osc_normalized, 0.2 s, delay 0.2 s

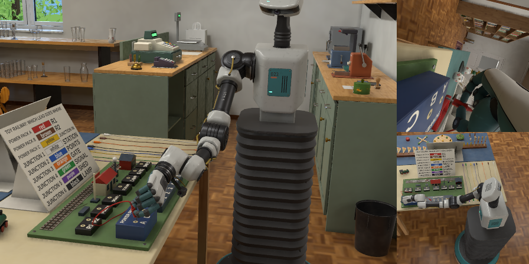R 750 -383 853, 50 -74 -45, 83 56 0, 1, tips 19 35 106, 20 55 108, 7 45 62, -10 43 55, -22 42 51. Base. Camera 1901 2 1416, -95 -16 -26, -18 98 2

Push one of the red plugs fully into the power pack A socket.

[0.000, 0.000, 0.000, 0.000, 0.000, 0.000, 1.00, 0.000, 0.000, 0.000, 0.000, 0.000, 0.000, 0.000, 0.000, 0.000, 0.000, 0.000, 0.000, 0.000, 0.000, 0.000, 0.000, 0.000, 0.000]
